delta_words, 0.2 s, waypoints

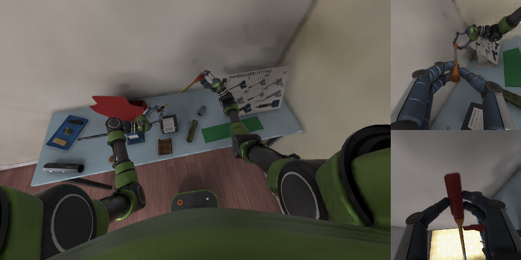R 46 624 696, -71 3 70, 3 100 -2, 19, tips 0 -18 144, 12 18 146, -12 18 146. L -191 643 462, 70 -5 72, 59 60 -54, 4, tips 0 13 144, 12 -10 146, -12 -7 146. Base. Camera 961, 0 88 47, 100 0 0

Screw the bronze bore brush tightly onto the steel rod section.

R left 1 near 1 tipaway 0 close 15t500527487i500477490m500474488 L down 2 away 1 tipaway 24 ccw 1 tipleft 25 close 4t500483492i500514494m500513494 B500500500
